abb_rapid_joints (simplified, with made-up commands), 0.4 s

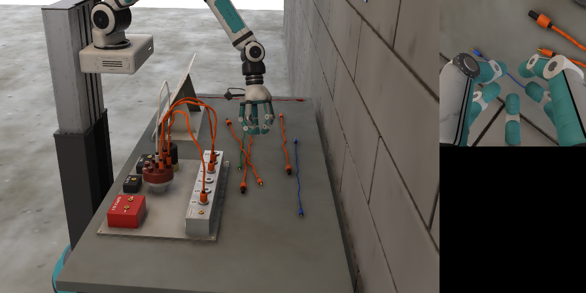R joints 19 46 96 -42 30 -47, 619 -285 198, 12 -40 -91, 47 83 -30, 31, tips 0 -24 146, 22 -7 146, 14 19 147, -14 19 146, -22 -7 146. Torso joints 867. Base. Camera 631 -1770 832, -8 90 -42, 100 10 0
MoveAbsJ [19.4,45.6,96.4,-42.4,29.9,-46.8], v10, fine, tool0;
g_MoveTo 31.4;
Set_thumb [0.0,-23.9,146.4];
Set_index [22.3,-6.9,146.4];
Set_middle [13.9,18.9,146.8];
Set_ring [-14.0,19.2,146.4];
Set_little [-22.0,-7.1,146.3];
Set_torso [866.8];
Set_base [0.0,0.0,0.0];

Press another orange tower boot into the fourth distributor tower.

MoveAbsJ [20.2,51.5,91.2,-31.6,30.0,-73.5], v150, fine, tool0;
g_MoveTo 31.5;
Set_thumb [0.0,-23.2,146.6];
Set_index [22.0,-6.5,146.2];
Set_middle [14.5,19.4,146.0];
Set_ring [-14.1,19.0,147.1];
Set_little [-21.9,-7.1,146.3];
